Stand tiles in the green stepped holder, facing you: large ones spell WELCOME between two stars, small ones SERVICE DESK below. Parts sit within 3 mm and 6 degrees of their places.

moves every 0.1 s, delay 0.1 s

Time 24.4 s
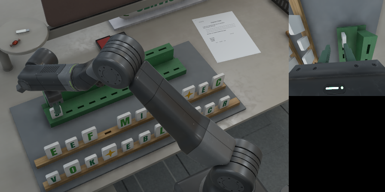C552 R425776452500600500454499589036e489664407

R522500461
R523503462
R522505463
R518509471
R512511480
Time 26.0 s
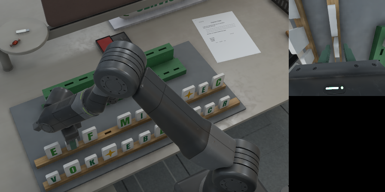C552 R438793429500600500454500589036e487663398

R501499499500500500500
hold
hold
R501499500500500500464
hold
hold
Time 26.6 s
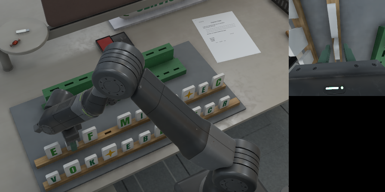C552 R438793429500600500454500589036e487663398

hold
hold
hold
R501497500
R501484500
R501471502
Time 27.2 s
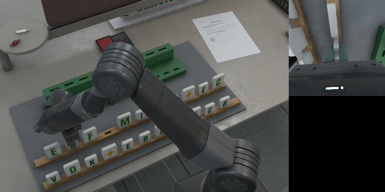C552 R438793429500600500454500589011e489661397

R502462510
R502462522
R501467533
R501474540
R500480544
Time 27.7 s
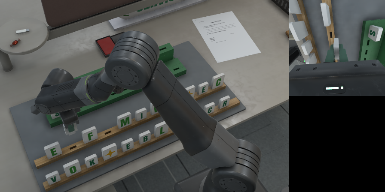C552 R438775439500600500454500589011e497655402

R499485546
R494498544
R489512541
R483525533
R482532523
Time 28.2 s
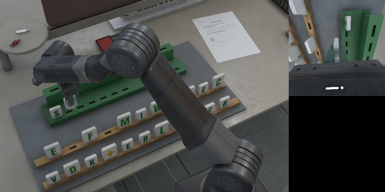C552 R434774463501600500454501589011e492665415

R488530511500500501500
R496522504
R501511500
hold
hold
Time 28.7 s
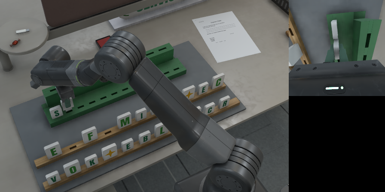C552 R430786467500600499454500589011e487673418

hold
R501500500
R501501500
R501503499
R501504499
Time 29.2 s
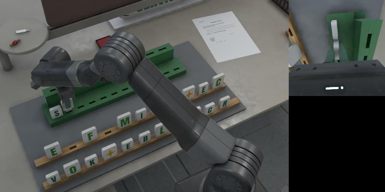C552 R430787467500600500454500589011e487673418

R502505499
R502505500
R501505500
R501505500
R501505499
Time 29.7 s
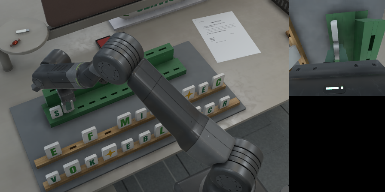C552 R430790467500600499454500589011e486675419

R501504500
R501502500
hold
hold
R501500499500500500525
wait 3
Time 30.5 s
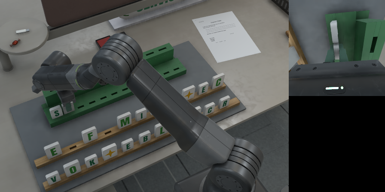C552 R430791467500600500454500589012e485676419

R501499500
hold
R501495500
R501483500
R505470500
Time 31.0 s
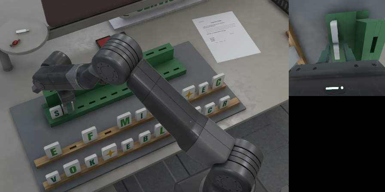C552 R430790467500600499454501589036e486674418

R520464501
R537467501
R549476502
R554485502
R557491503
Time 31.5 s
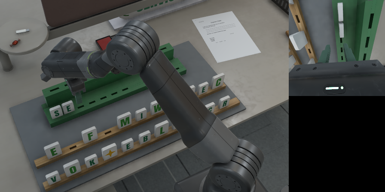C552 R446775468500600500454500589036e500658417

R557493503
R558495503
R558497503
R558498503
R557499503
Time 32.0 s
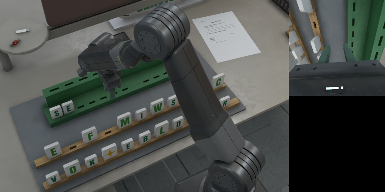C552 R476773469499600500454500589036e516648417

R557500503
R558500503
R558501503
R557501502
R557501502
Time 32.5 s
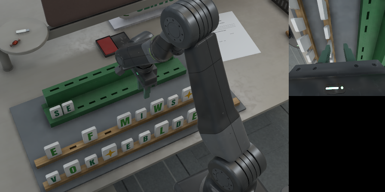C552 R507773471499600499454500589036e531642418

R557501503
R557502503
R557502502
R557502502
R557503503
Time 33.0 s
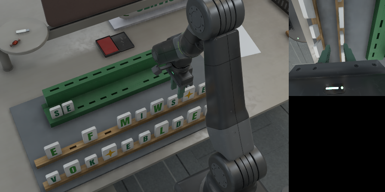C552 R537774472499600499454500589036e545639421

R557504503
R557504503
R556505503
R553506503
R541507503
